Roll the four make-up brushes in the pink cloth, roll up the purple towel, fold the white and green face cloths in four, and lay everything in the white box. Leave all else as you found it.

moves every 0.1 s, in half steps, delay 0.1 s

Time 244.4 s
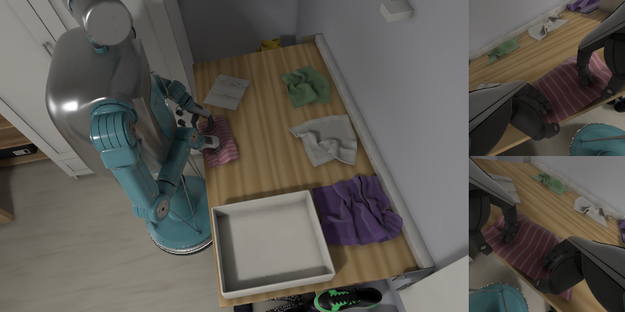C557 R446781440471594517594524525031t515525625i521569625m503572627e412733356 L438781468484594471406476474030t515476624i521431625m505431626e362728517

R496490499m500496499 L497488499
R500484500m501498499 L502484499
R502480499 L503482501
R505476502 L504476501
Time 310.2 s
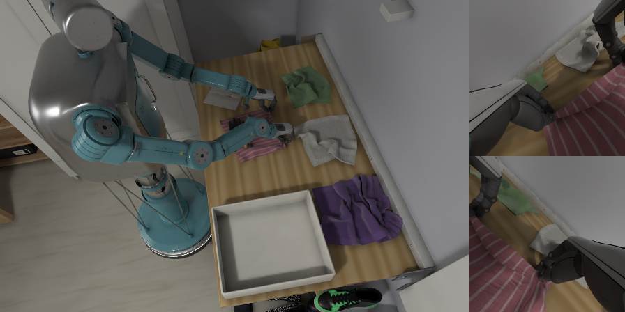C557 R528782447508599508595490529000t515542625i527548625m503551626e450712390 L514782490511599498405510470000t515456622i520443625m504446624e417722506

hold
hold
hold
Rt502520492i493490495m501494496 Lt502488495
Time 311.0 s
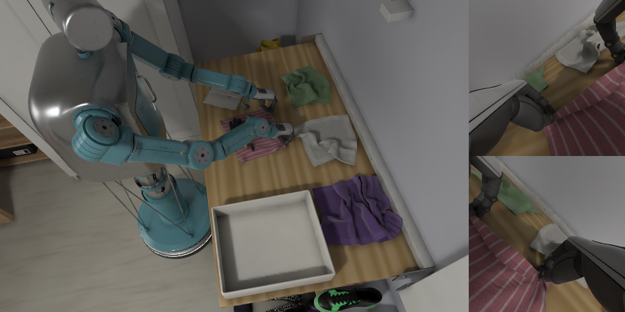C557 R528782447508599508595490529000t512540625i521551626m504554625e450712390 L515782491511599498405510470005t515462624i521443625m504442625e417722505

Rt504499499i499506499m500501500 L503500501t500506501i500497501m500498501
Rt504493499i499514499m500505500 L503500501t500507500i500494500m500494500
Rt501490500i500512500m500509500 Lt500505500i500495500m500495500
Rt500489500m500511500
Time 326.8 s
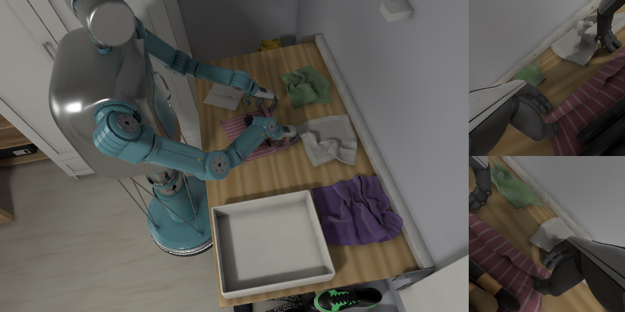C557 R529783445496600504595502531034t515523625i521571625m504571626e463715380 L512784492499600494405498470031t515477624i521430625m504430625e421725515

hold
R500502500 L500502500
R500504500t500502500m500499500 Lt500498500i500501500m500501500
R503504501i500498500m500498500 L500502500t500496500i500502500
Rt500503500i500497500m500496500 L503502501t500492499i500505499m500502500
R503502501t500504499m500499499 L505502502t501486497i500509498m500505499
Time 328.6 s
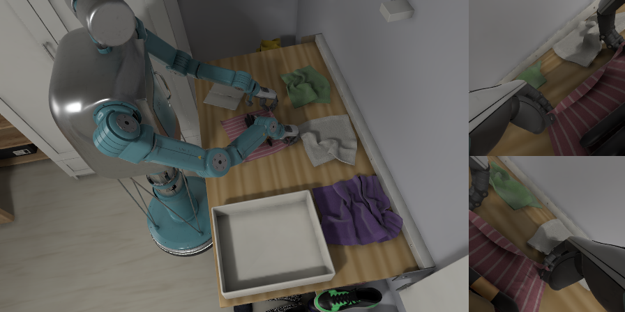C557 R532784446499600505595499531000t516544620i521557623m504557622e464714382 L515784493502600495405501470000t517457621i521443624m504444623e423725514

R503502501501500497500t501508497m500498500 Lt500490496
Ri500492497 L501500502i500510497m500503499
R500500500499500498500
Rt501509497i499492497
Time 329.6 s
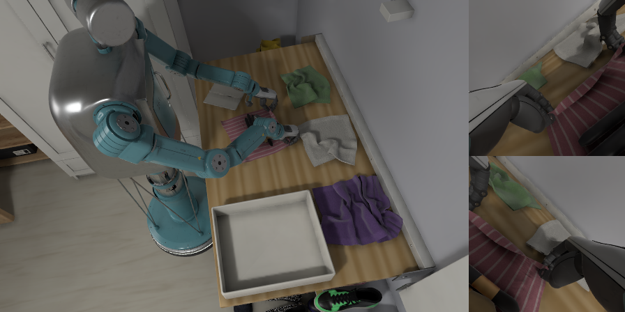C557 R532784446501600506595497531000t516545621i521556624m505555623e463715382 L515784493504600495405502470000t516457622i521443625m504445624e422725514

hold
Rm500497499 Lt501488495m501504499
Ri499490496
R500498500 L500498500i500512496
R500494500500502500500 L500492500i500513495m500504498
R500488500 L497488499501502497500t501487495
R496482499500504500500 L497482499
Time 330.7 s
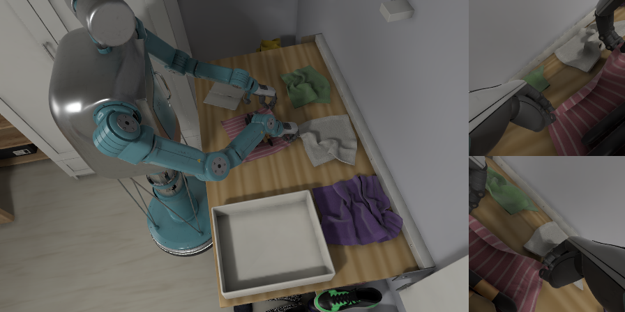C557 R531778445501600506596497529000t516545622i521556624m505554623e463715379 L514778493505600496404504472000t517457623i522444625m504446624e421725516

R491482499500502500500 L493482498
R489484500 L493484498
R489486498e501500485 L491486499
R488486496499500498500e500500483 L489486498
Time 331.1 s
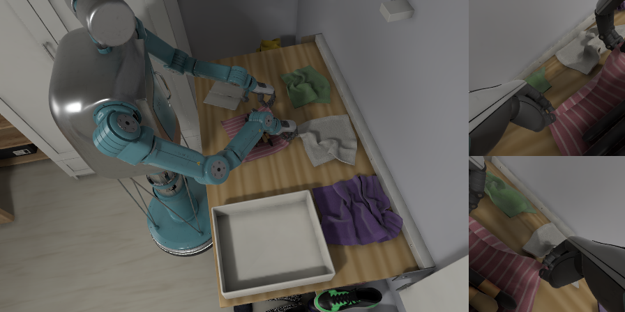C557 R529774445501600506596497528000t516545622i521556624m505554623e463716376 L512775492505600496404504472000t517457623i522444625m504446624e419725517

R486486497e498502482 L488486496
R482486496 L485486495
R482488496502500499500 L483486495501502502500
R482488496 L484488497e494496513
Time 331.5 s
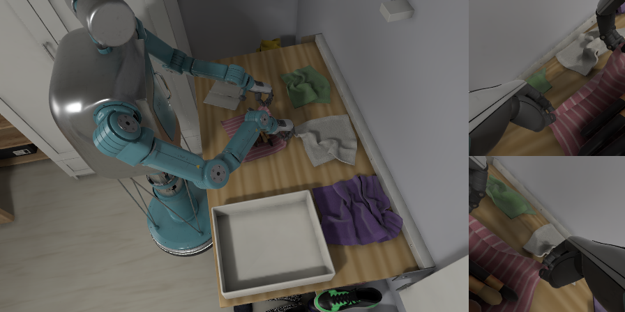C557 R525772444503600506596496528000t516545622i521556624m505554623e462717372 L509772491505600496404503472000t517457623i522444625m504446624e417726519

R481488494 L484490497499500503500
R479490495 L483490495
R479492495 L481492494499500503500
R480494497 L482494496499500504500
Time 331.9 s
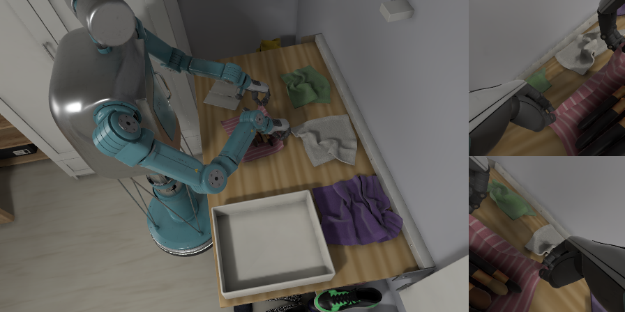C557 R521769443503600506596495528000t516545622i521556624m505554623e460718369 L506770490503600495404502472000t517457623i522444625m504446624e416726520

R480498497 L484498497
R480500497 L484500497
R481502494 L483502495499500503500
R481504494 L482504496499500504500
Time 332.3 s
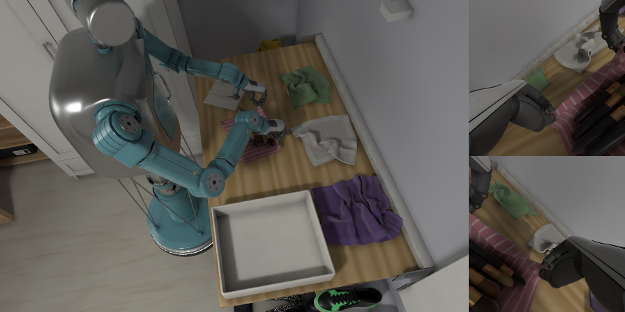C557 R517769442503600507596496528000t516545622i521556624m505554623e458719367 L502770489501600495404500472000t517457623i522444625m504446624e414726521

R479508495 L482506496499500504500
R478508497 L482506496499500504500
R480508497 L483508495498500505500
R481510494 L483508495
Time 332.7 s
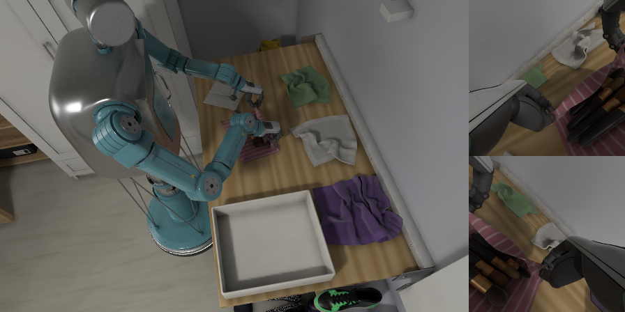C557 R512771441503600507596496528000t516545622i521556624m505554623e456720365 L498771489497600494404496472000t517457623i522444625m504446624e412727521

R481512494 L483510495499500504500
R482512496 L483510495499502504500
R484512497 L486512497498502505500
R486514497 L489512498
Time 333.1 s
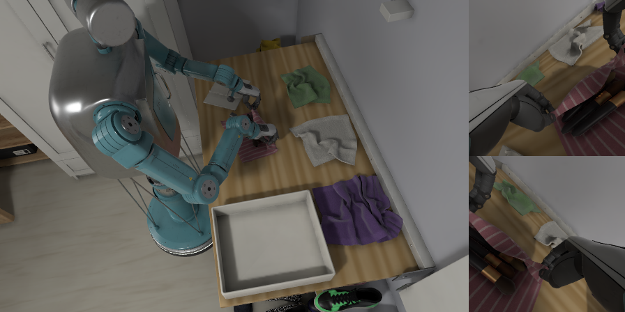C557 R509773440503600506596496528000t516545622i521556624m505554623e453722363 L495773488494600493404493473000t517457623i522444625m504446624e410727521

R486514497 L489514498499500503500
R488516496 L489518498499500504500
R490516497 L490518497
R493514498 L495514498499500503500
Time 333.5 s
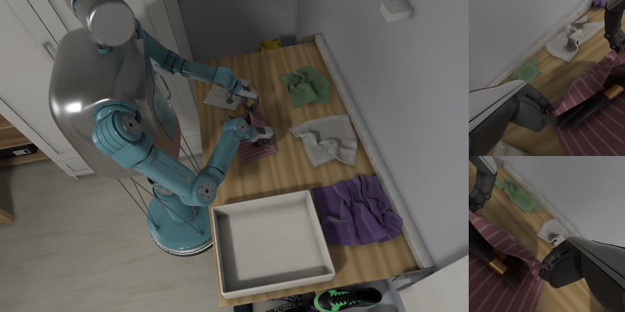C557 R506776439503600506596496528000t516545622i521556624m505554623e451723362 L493776487492599493404491473000t517457623i522444625m504446624e409728521

R496510499 L496508499
L498504501
hold
hold
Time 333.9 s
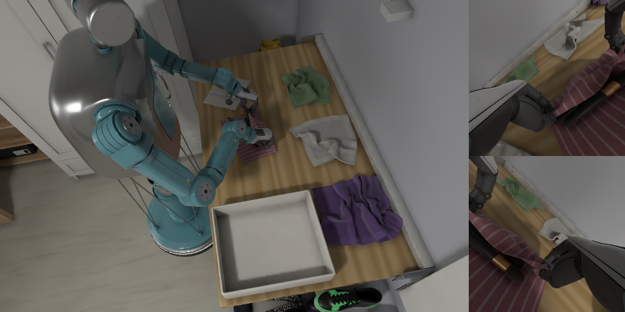C557 R506778439503600506596496528000t516545622i521556624m505554623e451724362 L492778487492599492404490473000t517457623i522444625m504446624e408728521

hold
R497500499499500498500
R495502498501500497500 L498500501
R490504497501500497500e497500492 L496500499501500497500
R489504498501502496500 L496502499
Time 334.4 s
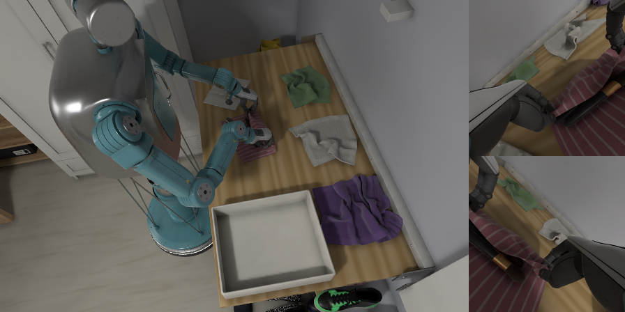C557 R505778439504600507596494528000t516545622i521556624m505554623e450724361 L492778487492599492404491473000t517457623i522444625m504446624e408728521

R489502498 L496502499501498497500
R488504496501500497500 L496502501501498497500
R492502496501500497500 L496500501
R495504498501500497500 L496500501501500497500
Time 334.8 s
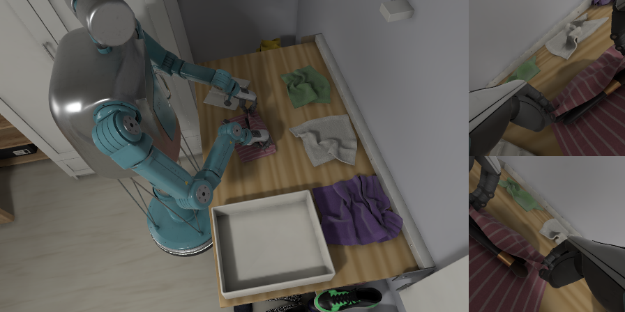C557 R503778438507600507596492527000t516545622i521556624m505554623e448725360 L491778487494600493404492472000t517457623i522444625m504446624e407728521

R497502499
hold
hold
R500500500
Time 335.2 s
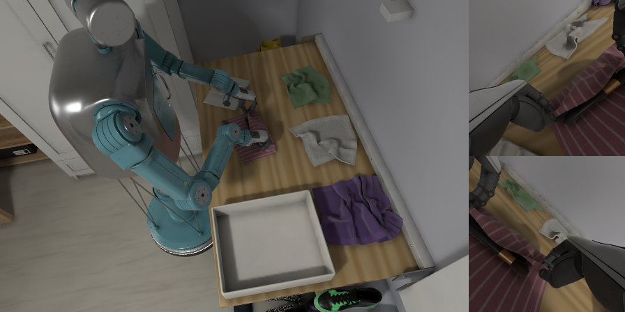C557 R502779438507599508596491527000t516545622i521556624m505554623e448725360 L491778487495600494404493472000t517457623i522444625m504446624e406729521

hold
Rt501509497i499491497 Lt500488495i498512495m500504498
R498500501t501508497i499492497m500498500 Lt499495499i499507498m500501500
Rt500506498i500493498m500499500 L497500499t499506501i499499500m500496501
R496500499t500499500i500497499m500501501 Lt499509502i500497500m500494501
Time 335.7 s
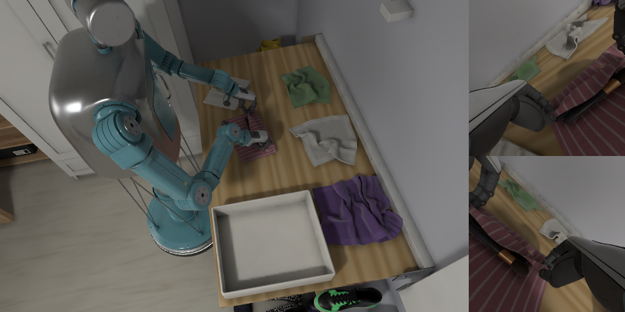C557 R502779438507599508596491527000t516545622i521556625m504554624e448725360 L491778487495600494404493472000t516458623i521444625m504445625e406729521

Rt499490502i500504500m500507501 L496500499t499512502i500494500m500492501
R497500499t499487502i500506500m500508501 Lt499509501i500493500
R496498499t499487502i500507501 L496500499
Rt500491501i500507501m500506501 L496500499498500501500t500504500i500496500m500496500
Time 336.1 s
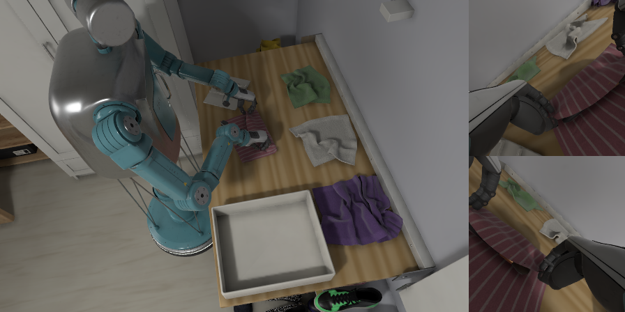C557 R502779438507599508596491527010t515535624i521560625m504561625e447725359 L490778487495600494404493472016t515469625i521438625m504438626e405729521

R496500499t500495500 L496500499t500503500i500497501
R497500499t500496500i500504500m500505500 Lt500504500i500496501m500496500
R496498499t500496500i500503500m500504500 L497498499t500504500i500496500m500496500
R496496499t500496500i500504500m500504500 L496496499
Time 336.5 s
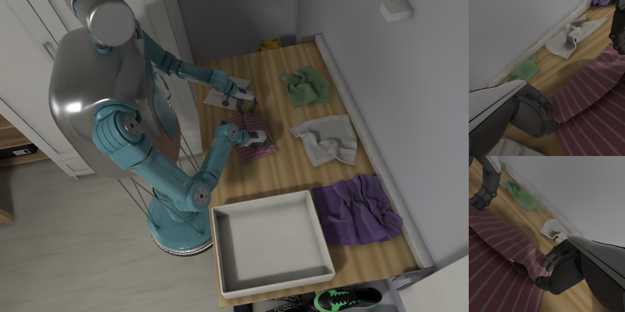C557 R501778438507599508596491527023t515528624i521566625m504566625e447725359 L489778487495600493404493472024t515473625i521433626m504434626e405729521

R496490499t500496500i500504500m500504500 L496492499501500497500t500503500i500497500m500497500
R497480499 L496482499
R497472499t500497500i500503500m500503500 L496474499502500495500t500502500
R497468497 L496470499503500490500
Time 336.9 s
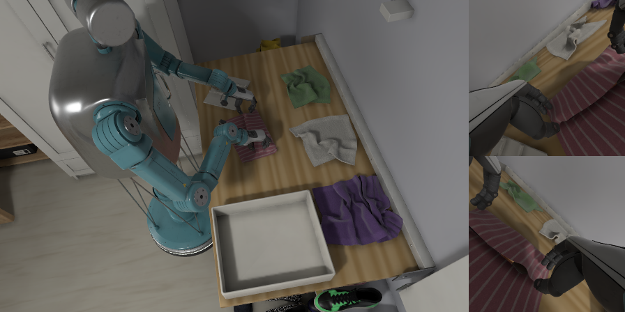C557 R500775438507599508596491527032t515524624i521570625m504570625e447725358 L488775487496600493404495472030t515476625i521430626m504430626e404729522

R496468495497500499500t500496500i500503500m500503500 L490472497502500489500
R493472492499500498500 L483474495502500489500e483498511
R487476488501500497500t501496500i500504500m500504500 L473478490504500488500
R479480484502500495500 L463480486505498485500
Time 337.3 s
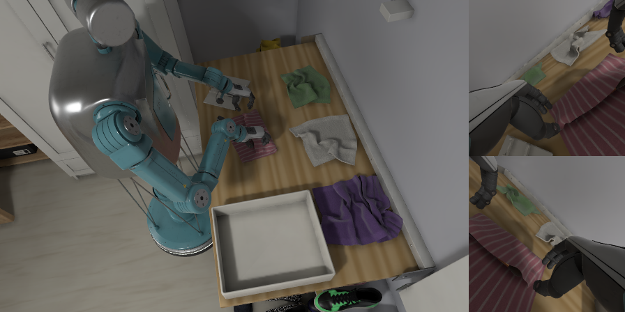C557 R498769436508599508596490527039t515520624i521574625m504574625e447724356 L485769486506600496404504472031t515476625i521430626m504430626e399729524

R479484482500500494500t500497500i500503500m500503500 L459482485503498486500
R481488483500500494500e492496477 L464486488504500488500
R488492490 L476492492504500492500
Rt500499500
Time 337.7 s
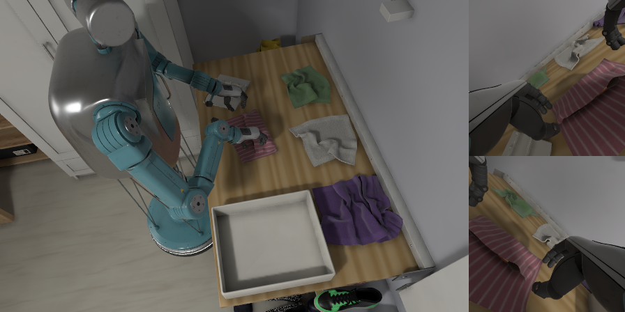C557 R495766433513599508595486527045t515517624i521577625m504577625e445724351 L478766483514599499405513472031t515476625i521430626m504430626e391729524

hold
L500500500
hold
Rt500499500i500502500m500501500
R506500500503496501500 L499500496
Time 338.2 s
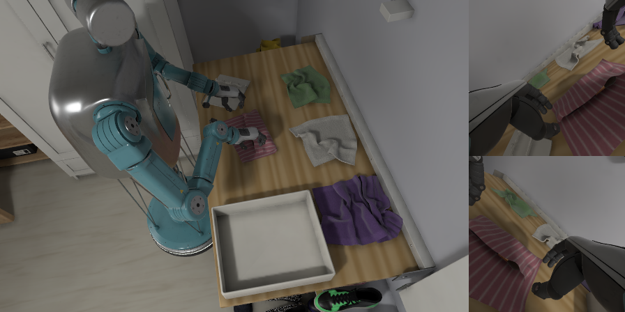C557 R495766433512599508595486527045t515517624i521577625m504577625e445724351 L478766483514599499405514472031t515476625i521430626m504430626e391729523

R513500500503490501500t500497500i500503500m500503500 L499502490
R521500499503484503500t500496500i500503500m500504500 L496502484497500499500
R526500501504478505500t500497500i500502500m500502500 L496504482
R529498503504476505500t500495500i500504500m500504500 L497502480
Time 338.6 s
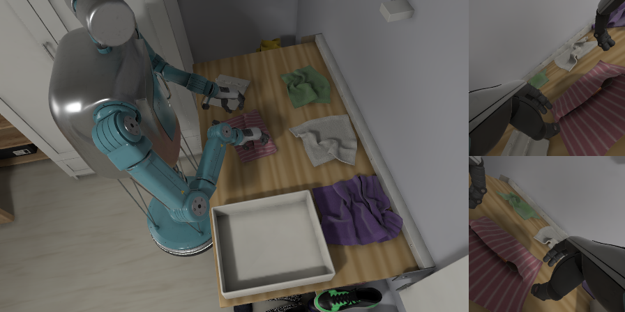C557 R498766433509599511592487537052t515513624i521580625m504581625e448721348 L478766480515599498405514472031t515476625i521430626m504430626e391730522

R530498500504476505500t500498500i500502500m500502500 L497504480
R530500500504476505500t500494500i500506500m500506500 L497502480
R530500500504476505500t500498500i500502500m500502500 L495504480497500499500
R528500501505476507500t500493500i500507500m500506500 L494504479
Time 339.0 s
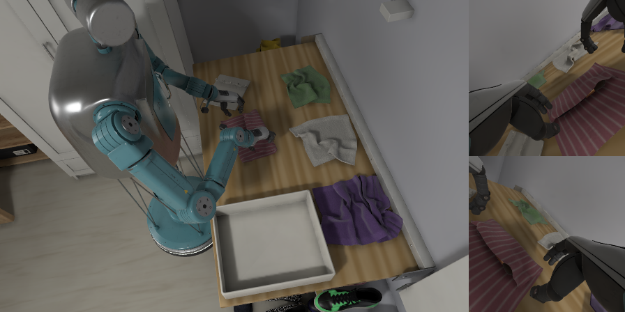C557 R504766433503599515585489552061t515509624i521585625m504585625e454715346 L477767476515599498405514471031t515476625i521430626m504430626e391731518

R528500501505476507500t500498500i500502500m500502500 L494504479
R528500501502476506500t500493500i500507500m500507500 L495502480
R528500501502476506500t500498500i500502500m500502500 L495502480
R530500502502476506500t500493500i500507500m500507500 L497502480497500499500e504504492
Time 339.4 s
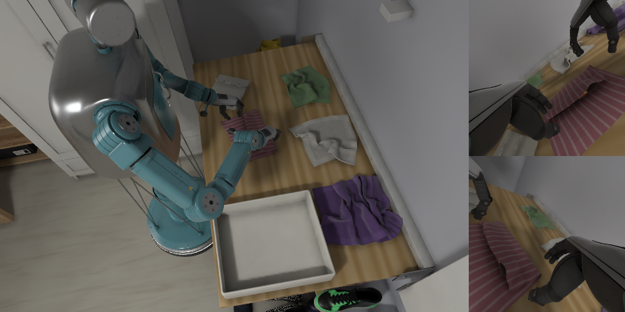C557 R510766434496599517575492566072t515504624i521591626m504590625e461709345 L476767472515599497405514471031t515476625i521430626m504430626e390732515

R530500502503478508500t500498500i500502500m500502500 L497504480i500499500m500499500
R529500503503476508500t501493500i500507500m500507500 L497504480
R528498501502476506500t501497500i500502500m500503500 L495502480
R522498501501482504500t500494500i500505500m500506500 L496502482
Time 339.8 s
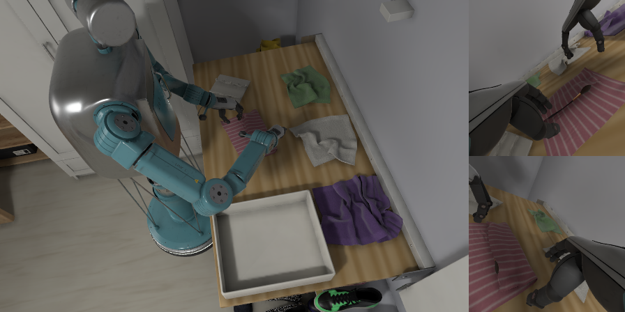C557 R516766434488598517562494579084t515497624i521596626m504596626e468703348 L475768467516599496405514471032t515477625i521429626m504429626e391733513

R516498503501486504500t500496500i500503500e518484515 L498502488498500501500
R509500501
L499500498
hold
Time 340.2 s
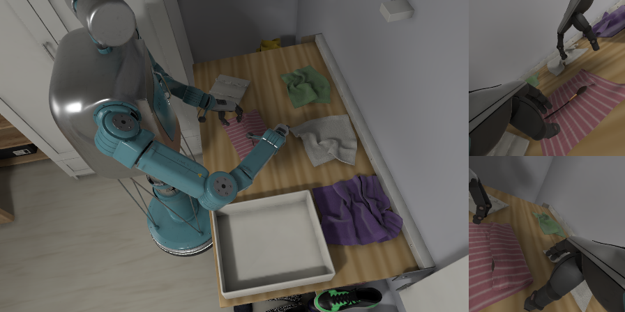C557 R518766434486598516558495581091t515494624i521600626m504599626e471701350 L475768466516599495405514471032t515477625i521429626m504429626e391733512

R498500501
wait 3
R499500498 B500500501
R499500496 B500499502
R498500494500502500500 L501500497500502500500 B500499504
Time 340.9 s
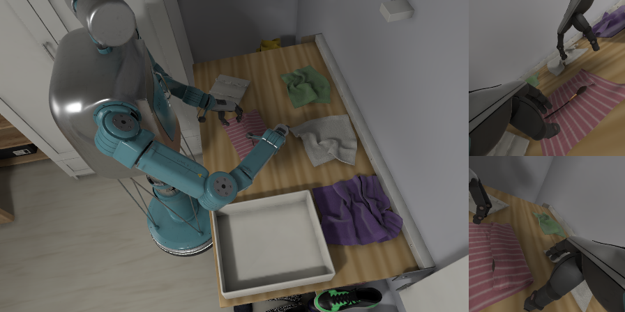C557 R517766434486598516558495581091t515494624i521600626m504599626e471701350 L475768466516599495405514471032t515477625i521429626m504429626e390733512

R499500492 L502500495 B501499505
R499500490500502500500 L500500494500504500500 B501498506
R499500490500504500500 L502500493500504500500 B501498508
R497500486500506500500 L501500491500504500500 B501498510
